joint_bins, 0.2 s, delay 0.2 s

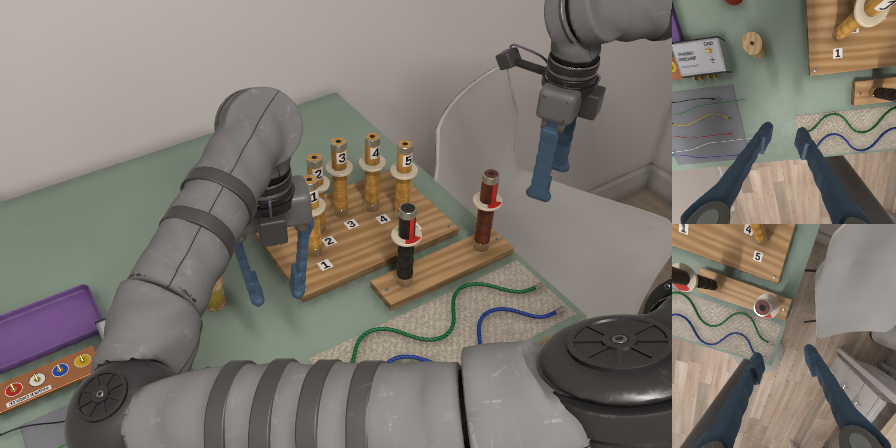R joints 88 34 -85 109 128 -116 82, 481 -110 181, 0 0 -100, 51 -86 0, 63. L joints 65 57 -61 108 124 -127 78, 498 317 147, 1 1 -100, -23 -97 -1, 36. Camera -112 518 819, 67 -32 -66, -46 -89 -3

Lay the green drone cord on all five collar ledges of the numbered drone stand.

104 121 133 129 109 124 88 62 107 121 134 138 113 127 88 62
